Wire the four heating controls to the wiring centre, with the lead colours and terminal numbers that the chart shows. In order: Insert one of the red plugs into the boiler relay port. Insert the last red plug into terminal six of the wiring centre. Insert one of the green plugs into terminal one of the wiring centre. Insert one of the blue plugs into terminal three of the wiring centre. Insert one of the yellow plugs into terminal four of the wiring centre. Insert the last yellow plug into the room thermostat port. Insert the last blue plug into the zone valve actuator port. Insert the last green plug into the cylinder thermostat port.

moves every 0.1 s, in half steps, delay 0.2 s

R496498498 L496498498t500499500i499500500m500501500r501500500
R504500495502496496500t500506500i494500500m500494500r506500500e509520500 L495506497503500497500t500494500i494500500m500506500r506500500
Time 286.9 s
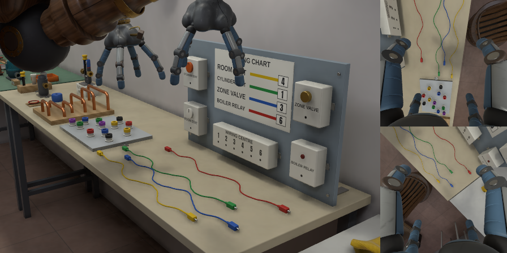C517 R514551543501600510561507421195t500390679i609500679m500609679r391500679e525475432 L451575634511599495486497401195t500610679i610500679m500390679r390500679e342528650

R515506491503490493500t500512500i489500500m500489500r511500500e518548490 L494514493507502490500t500488500i488500500m500511500r512500500
R524510487505484489500t500511500i489500500m500489500r511500500e517554482 L494522489512504484500t500489500i488500500m500511500r511500500
R530512483507478485500t500508500i489500500m500489500r511500500 L493526486516504479500t500492500i489500500m500511500r511500500
R531514481508474482500t500505500i489500500m500489500r511500500 L492528483518506475500t500495500i489500500m500511500r511500500
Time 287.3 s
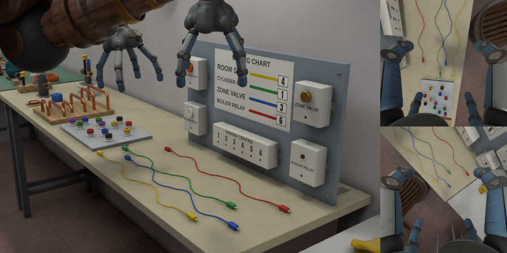C517 R517553541505599512567506426178t500401679i599500679m500599679r401500679e527482429 L451578633517598500485503401178t500598679i598500679m500401679r402500679e338530650

R529514480509472480500t500505500i489500500m500489500r511500500 L490528484521506474500t500495500i489500500m500511500r511500500
R528512482509472480500t500506500i489500500m500489500r511500500 L489528486521506474500t500494500i489500500m500511500r511500500
R529510485509472480500t500507500i489500500m500489500r511500500 L491528487519506473500t500493500i489500500m500511500r511500500
R527512484509472480500t500508500i489500500m500489500r511500500 L492528488519506473500t500492500i489500500m500511500r511500500e446546488
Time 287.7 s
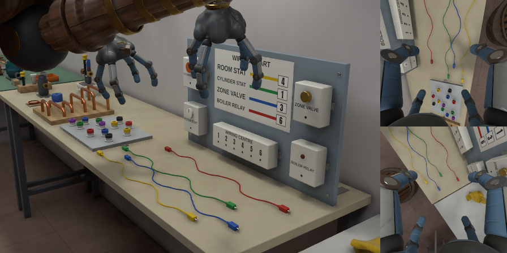C517 R525556538515597521581500442157t500409679i586500679m500586679r414500679e525490419 L450584631536592514483521404157t500591679i585500679m500414679r415500679e327539649

R527512484509472480500t500508500i489500500m500489500r511500500 L492528488521506474500t500491500i489500500m500511500r511500500
R525510483509472480500t500509500i489500500m500489500r511500500e482536454 L491526485521506474500t500491500i488500500m500512500r512500500
R525510483509472480500t500509500i489500500m500489500r511500500e480538453 L491528485519506473500t500491500i488500500m500512500r512500500
R525512485511472481500t500509500i488500500m500488500r512500500e477542454 L491526487517506477500t500491500i488500500m500512500r512500500
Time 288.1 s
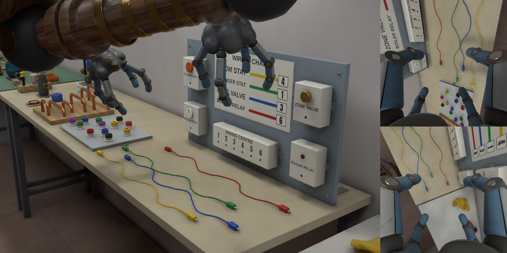C517 R532559535523592532592490461133t500419679i572500679m500572679r428500679e521498408 L450590628554581525484539409133t500580679i571500679m500428679r428500679e316550646

R525512485511472481500t500509500i488500500m500488500r512500500e475548453 L492524490515506483500t500491500i488500500m500512500r512500500
R525512483509472480500t500510500i488500500m500488500r512500500 L495522491511504485500t500490500i488500500m500512500r512500500
R527512484509474480500t500511500i487500500m500487500r513500500 L495518491508502488500t500488500i488500500m500513500r513500500
R527512484509474480500t500512500i487500500m500487500r513500500 L496512494506500492500t500488500i487500500m500513500r513500500
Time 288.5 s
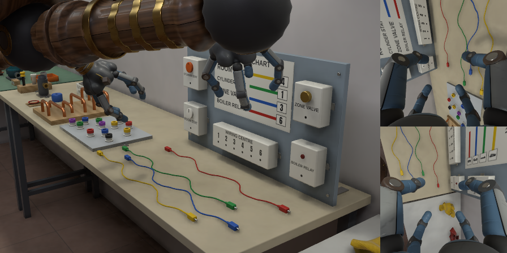C517 R538561532528585544596479481107t500431679i558500679m500558679r442500679e515508397 L450595626566569531487551415106t500568679i557500679m500443679r443500679e307561640

R527512484511472481500t500512500i487500500m500487500r513500500 Lt500488500i487500500m500513500r513500500
R530512483511472481500t500513499i487500499m500487499r513500499 Lt500487500i487500500m500513500r513500500
R530512483509472480500t500513499i487500499m500487499r513500499e465548466 Lt500487500i487500500m500513500r513500500
R524508487508476484500t500513500i487500500m500487500r513500500e473570477 Lt500487500i487500500m500513500r513500500
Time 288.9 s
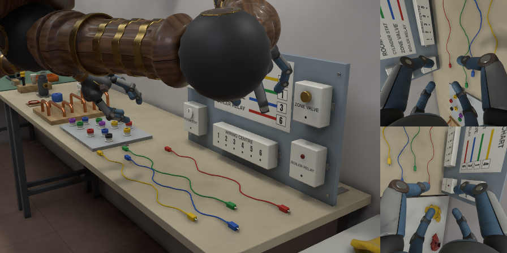C517 R545564529529577556594466499076t500447679i542500679m500542679r458500679e507521387 L450597625568565533489554416075t500552679i542500679m500458679r459500679e305565638

R515504491505484489500t500512500i494500500m500494500r506500500e488614501 L496500500t500487499i494500499m500506499r507500499
R510506493503490493500t500512500i495500500m500495500r505500500e493640519 Lt500487499i495500499m500505499r505500499
R510504493503492493500t500512500i497500500m500497500r503500500e490614522 Lt500499500i497500499m500504499r503500499
R510504493503492495500t500503498i491500497m500491497r509500497e491574516 Lt500493497i484500494m500516494r515500494
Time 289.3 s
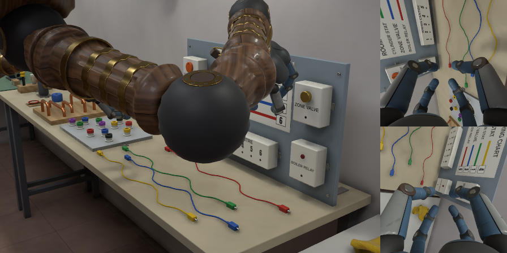C517 R550566527527572564590457510049t500463679i532500679m500532679r468500679e503543385 L450597625568565533489554416047t500535679i531500679m500469679r470500679e305565638

R510502493503492493500t500501500i498500500m500498500r502500500e490558513 Lt500498500i499500500m500501500r501500500
R515506491504488491500t500503499i497500498m500497498r503500498e485580522 Lt500497500
R521510488505484489500t500513496i486500493m500486493r514500493e479596530 Lt500499502r493500503
R523510489504486491500t500500501i502500501m500502501r498500501e484580530 Lt500498499i498500499m500502499r502500499
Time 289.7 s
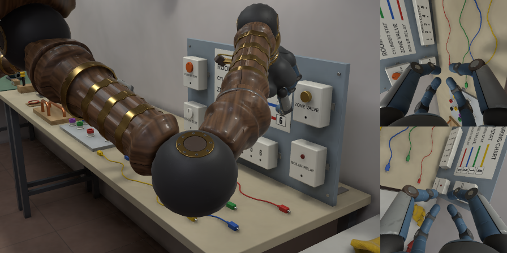C517 R553567526526569568586452516039t500469678i527500678m500527678r473500678e499560389 L449597625568566533489554416038t500532678i526500677m500474678r475500678e305565638

R518506490503490493500t500499501i501500501m500501501r499500501e489554524 Lt500489495i483500492m500517492r517500492
R509502495t500496502i509500504m500509504r491500504e495528515 Lt500498499i498500499m500502499r502500499
Rt500500501e501508507 Lt500494498i494500497m500506497r507500497
Lt500504503i511500505m500489505r489500505
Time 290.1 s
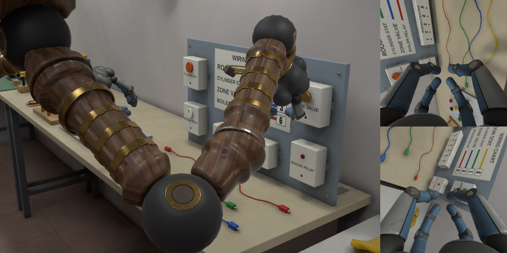C517 R558569524523565572582447522034t500472678i525500677m500525677r475500677e496573393 L450597625568566533489554416023t500525675i518500674m500482674r482500674e305565638

hold
R496498498
hold
R495498497 L496498498
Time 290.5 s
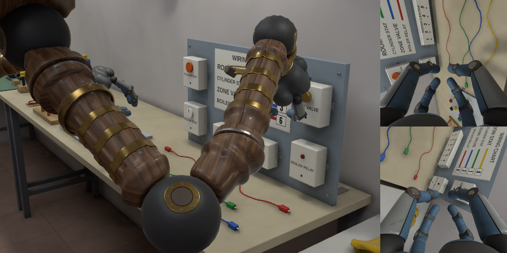C517 R558569524524566572582447521037t500472679i528500678m500528678r472500678e496573393 L450597625568566533489554416036t500528678i528500678m500472679r473500679e305565638

L494498499
R494496499
L496498498
hold
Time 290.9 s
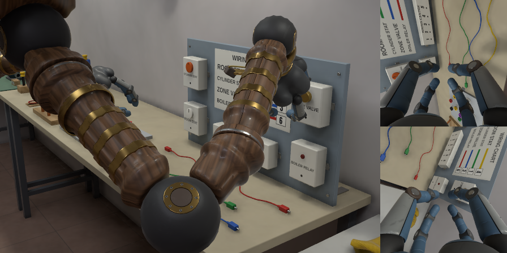C517 R557569523524566572582447521037t500472679i528500678m500528678r472500678e496573393 L449597625568566533489554416037t500528678i528500679m500472679r472500679e305565638

hold
B502501496
B508502483
B517504466
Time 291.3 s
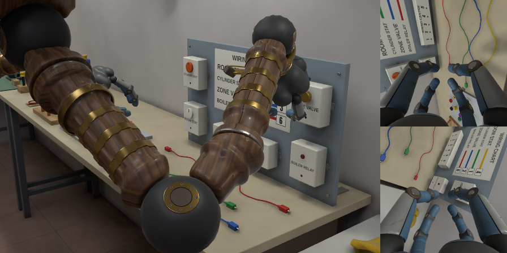C517 R557569523524566572582447521037t500472679i528500678m500528678r472500678e496573393 L450596625568565533489554416037t500528678i528500679m500472679r472500679e306565639

B524506451
B529507441
B532507436
B532507437
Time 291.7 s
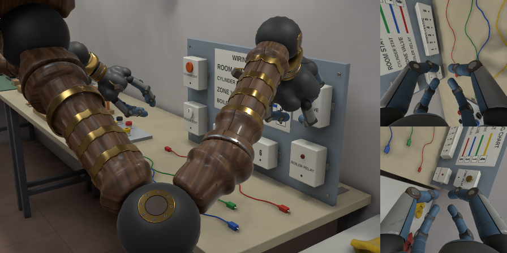C517 R565569506534566567584447510037t500472679i528500678m500528678r472500678e486573386 L472597622572566523477553419037t500528678i528500679m500472679r472500679e331565655

B528507444
L495496497 B522505455
B514503470
B505501487
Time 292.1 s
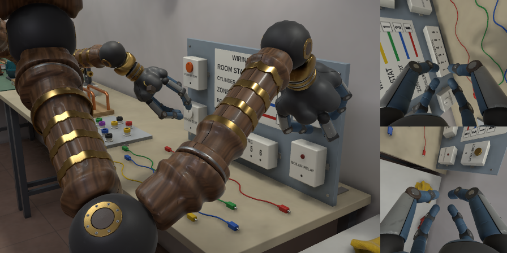C517 R571569484544566561585447495037t500472679i528500678m500528678r472500678e472573379 L499597614575566510464553424037t500528678i528500679m500472679r472500679e366565670

hold
R494496499
hold
hold
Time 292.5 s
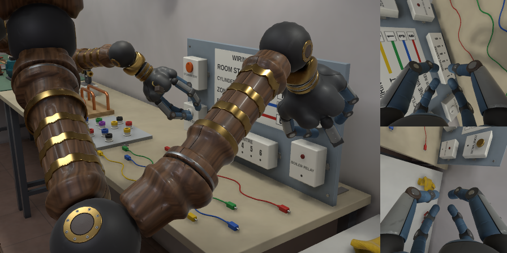C517 R570569480546565560584447493037t500472679i528500678m500528678r472500678e470573377 L502596611575565509462554425037t500528678i528500679m500472679r472500679e370565671

hold
hold
hold
hold
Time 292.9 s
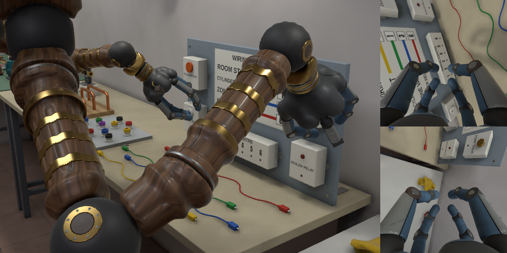C517 R571569480546566560585447493037t500472679i528500678m500528678r472500678e470573377 L503597612575566509462553424037t500528678i528500679m500472679r472500679e370565671

hold
L513506486500506500500
L532512473500512500500
L548518458500520500500e547494498
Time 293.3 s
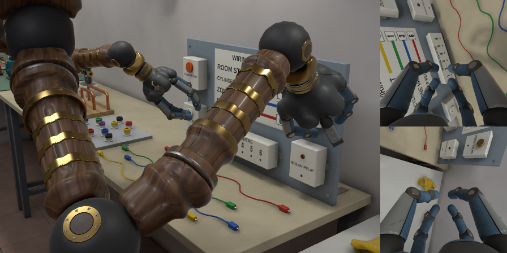C517 R571569480546566560585447493037t500472679i528500678m500528678r472500678e470573377 L503597610575566508461554425037t500528678i528500679m500472679r472500679e371565671

L556522451500528500500e553484500
L559524448500534500500e552478502
L558524450498536499500e553474500
L555524453499536497500e555466499
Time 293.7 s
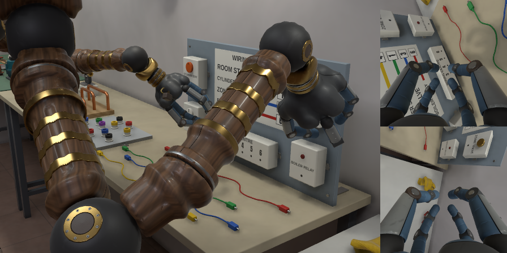C517 R571569480546566560585447493037t500472679i528500678m500528678r472500678e470573377 L516602600575566493447553434037t500528678i529500679m500472679r472500679e383563671

L551524455501538498500
L551522455500538500500
L551522457498536499500
L551524457498536499500e578436489
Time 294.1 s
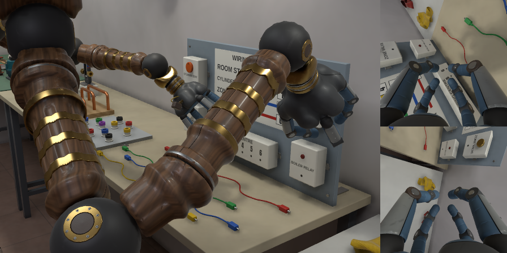C517 R571569480546566560585447493037t500472679i528500678m500528678r472500678e470573377 L528608589570566473431553451037t500528678i529500679m500471679r472500679e396554671

L551526457498536499500
L547524460500534500500
L545524464500532500500
L547524464500530500500
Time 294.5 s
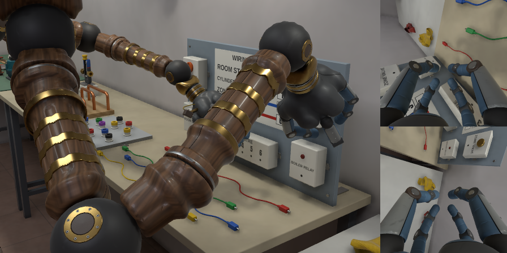C517 R571569480546566560585447493037t500472679i528500678m500528678r472500678e470573377 L539614579560566456420553471037t500528678i529500679m500471679r472500679e413541667

L548528463499528497500
L544536461499526497500
L538540465500524500500
L531540470500518500500e541556449
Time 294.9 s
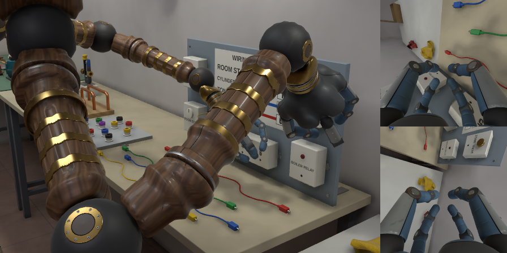C517 R571569480546566560585447493037t500472679i528500678m500528678r472500678e470573377 L550621570550565443416553488037t500528678i529500679m500471679r472500679e426548658

L518536480501510498500
L507528490501504498500
L499514497
hold
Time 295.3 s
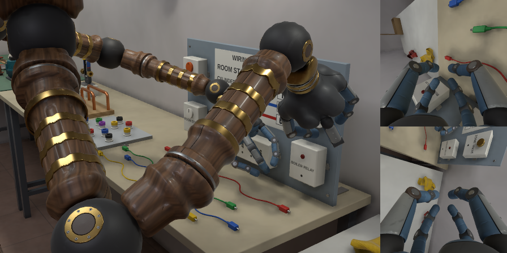C517 R571569480546566560585447493037t500472679i528500678m500528678r472500678e470573377 L555629565544566438415553497037t500528678i529500679m500471679r472500679e431557650

hold
hold
L509514484
L521532468500502500500
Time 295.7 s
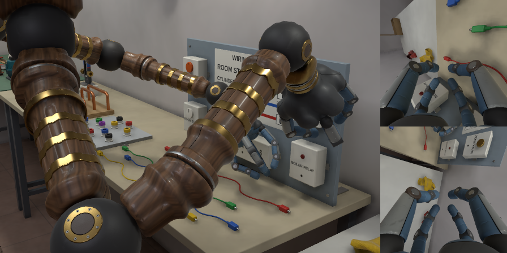C517 R571569480546566560585447493037t500472679i528500678m500528678r472500678e470573377 L555630565544566439416553496037t500528678i529500679m500471679r472500679e431558650

L527544455
L531548452e542528442
L530548454501500498500e539524443
L525540461
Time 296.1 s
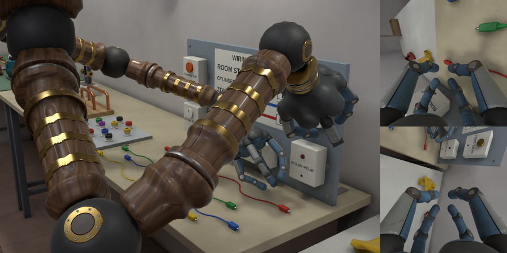C517 R571569480546566560585447493037t500472679i528500678m500528678r472500678e470573377 L561639556543566438415553497037t500528678i529500679m500471679r472500679e438564640

L518530471
L512520479
L507514485
L504508491t500498500i497500500m500503500r503500500
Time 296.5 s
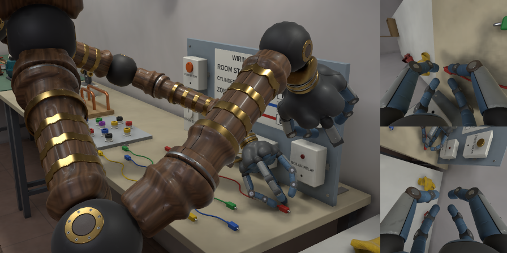C517 R571569480546566560585447493037t500472679i528500678m500528678r472500678e470573377 L566646549543566438415553498037t500528678i529500679m500471679r472500679e443568631

Lt500496500i495500500m500505500r505500500
L497500501t500496500i495500500m500505500r505500500
L495502502t500496500i495500500m500505500r505500500
L495502502t500496501i495500500m500505500r505500500
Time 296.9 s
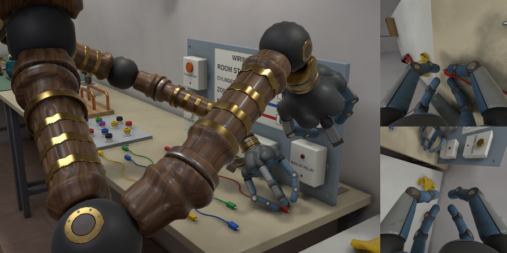C517 R571569480546566560585447493037t500472679i528500678m500528678r472500678e470573377 L567648548543566438416554498030t500525679i525500679m500475679r475500679e444569629

L496500505t500496501
L496502505t500499499i497500498m500503498r504501498
Lt500499498i497500498m500503498r505501497
L496498500i498500498m500502498r505502497
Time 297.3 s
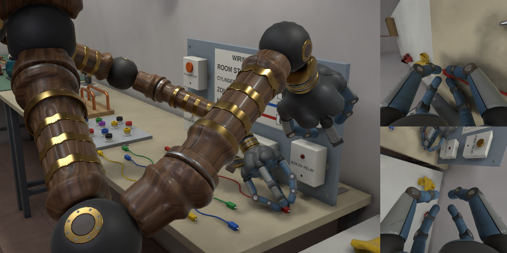C517 R571569480546566560585447493037t500472679i528500678m500528678r472500678e470573377 L567648549543565438416554497021t500521679i520500679m500480679r478498680e444570630

L496490500r504503498
L497482501r503503498
L498470499
L496462498e508476506
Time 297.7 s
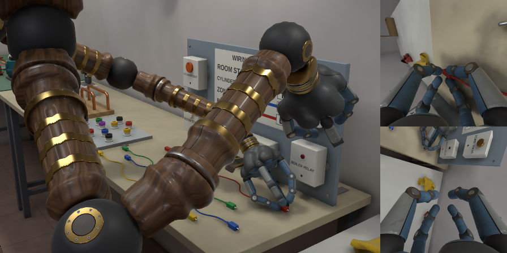C517 R571569480546566560585447493037t500472679i528500678m500528678r472500678e470573377 L567647549543566438416554497021t500522678i518500677m500482677r480499678e444569630

L497460501e507472508
L497464501
L496478498r502503499
hold
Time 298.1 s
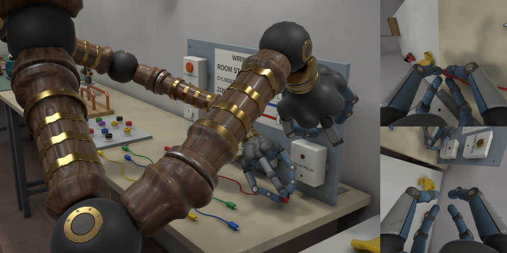C517 R571569480546566560585447493037t500472679i528500678m500528678r472500678e470573377 L567640549544566438416554497021t500522678i518500677m500482677r480499678e444563633

hold
hold
L491490496500492500500
L484484492500484500500
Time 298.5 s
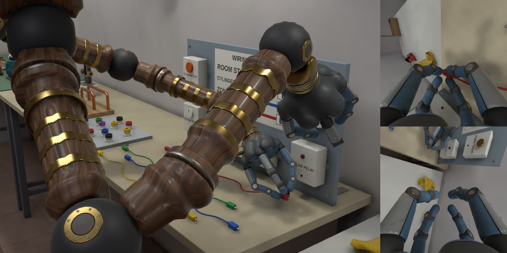C517 R571569480546566560585447493037t500472679i528500678m500528678r472500678e470573377 L567639549543566438416553497021t500522678i518500677m500482677r479499678e444563633

L482482492501482498500e510438522
L484486491500482500500e526416510
L486488491500482500500e537398495
L481492489499484502500e516448499
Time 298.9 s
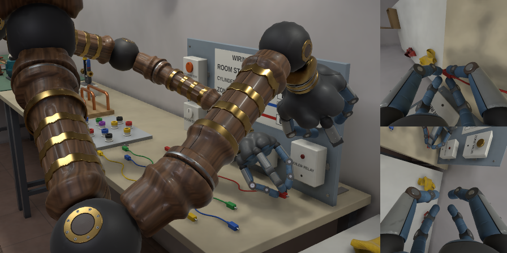C517 R571569480546566560585447493037t500472679i528500678m500528678r472500678e470573377 L564636547551565444417554487021t500522678i518500677m500482677r479499678e446550638

L482494492499486502500e488524508
L487494499500484500500e472562513
L491490500500484500500e474558508
L490490498500486500500e479548503
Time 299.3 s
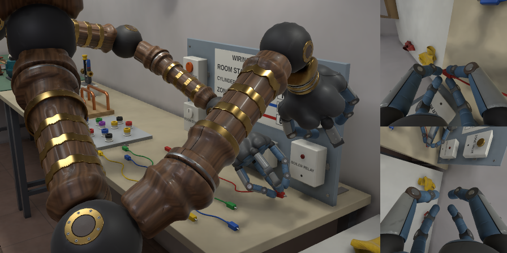C517 R571569480546566560585447493037t500472679i528500678m500528678r472500678e470573377 L562635546557566451419553477021t500522678i518500677m500482677r479499678e445548640

L488490492501480498500e477558498
L485488489501472498500
L483484490501466498500
L484484492501464498500
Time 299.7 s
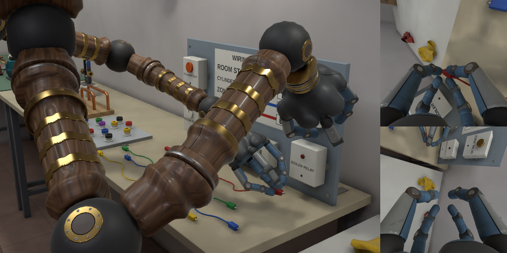C517 R571569480546566560585447493037t500472679i528500678m500528678r472500678e470573377 L560633545564566460423553465021t500522678i518500677m500482677r479499678e439561640

L482484492499462497500t500497498r502503499
L482484492498462499500e493558464
L485486493500464500500e503542460
L492486498501464498500e509536456
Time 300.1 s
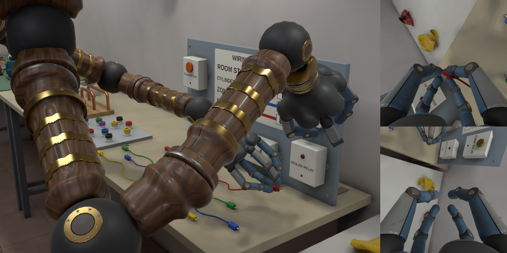C517 R571569480546566560585447493037t500472679i528500678m500528678r472500678e470573377 L557629544573565479436553445020t500522678i518500677m500482677r479499678e434577635

L497490505501464498500e515530454
L505496509503464499500e521524450
L511500509503464499500e521528441
L512502508500464500500e520528437
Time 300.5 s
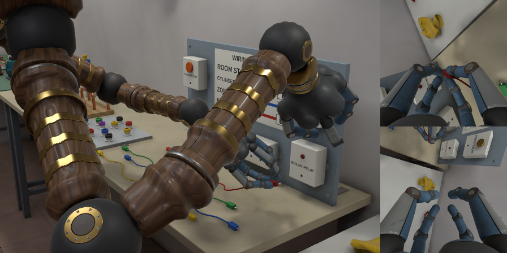C517 R571569480546566560585447493037t500472679i528500678m500528678r472500678e470573377 L558627546576565499453554430020t500522677i518500677m500482677r479499678e436583626

L512502508500464500500e526518439
L514502509501464498500e532506440
L514502509503464499500e537498440
L516502509502464501500e537494438
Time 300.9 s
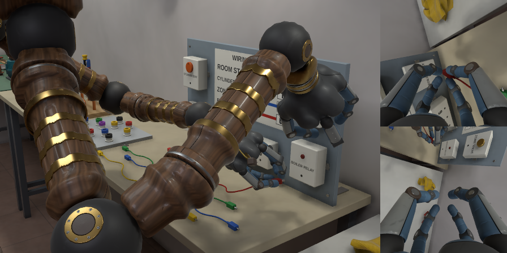C517 R571569480546566560585447493037t500472679i528500678m500528678r472500678e470573377 L561628549573565520474553419020t500522677i518500677m500482677r479499678e441588614

L516502508500464500500e537492438
L517502510501466498500e537486440
L516502509501470498500
L516500509500476500500
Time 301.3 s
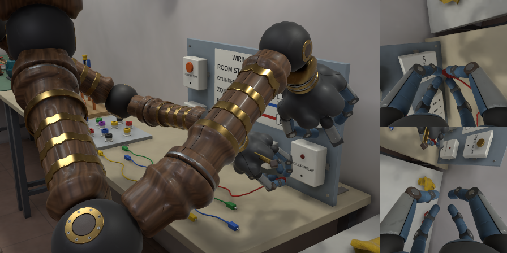C517 R571569480546566560585447493037t500472679i528500678m500528678r472500678e470573377 L565629552565565539497554416020t500522677i518500677m500482677r479499678e448586602

L516502512502482501500
L519502515500488500500
L514500513
L505498504
